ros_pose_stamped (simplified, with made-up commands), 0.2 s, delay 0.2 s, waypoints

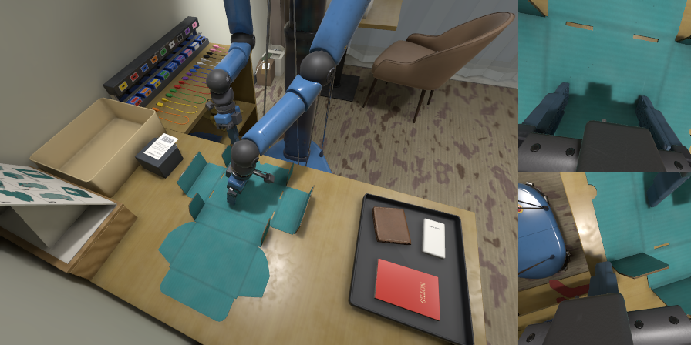R 389 -134 887, 22 19 -96, 97 -11 21, 0. L 559 -56 838, -2 -26 -97, -100 7 0, 94. Base. Camera 927 215 1543, -53 -26 -81, -34 94 -8
right_pose: {position: {x: 0.3891, y: -0.1337, z: 0.8867}, orientation: {x: 0.728, y: 0.669, z: 0.148, w: 0.006}}
right_gripper: {position: 0.0000}
left_pose: {position: {x: 0.5585, y: -0.0564, z: 0.8378}, orientation: {x: 0.678, y: -0.724, z: 0.088, w: 0.094}}
left_gripper: {position: 0.0938}
base: {forward: 0.0000, left: 0.0000, turn_left: 0.000}

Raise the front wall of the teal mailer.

right_pose: {position: {x: 0.3911, y: -0.1363, z: 0.9028}, orientation: {x: 0.729, y: 0.669, z: 0.147, w: 0.006}}
left_pose: {position: {x: 0.5582, y: -0.0555, z: 0.8268}, orientation: {x: 0.679, y: -0.722, z: 0.090, w: 0.093}}
left_gripper: {position: 0.0936}
base: {forward: -0.0004, left: 0.0004, turn_left: 0.000}
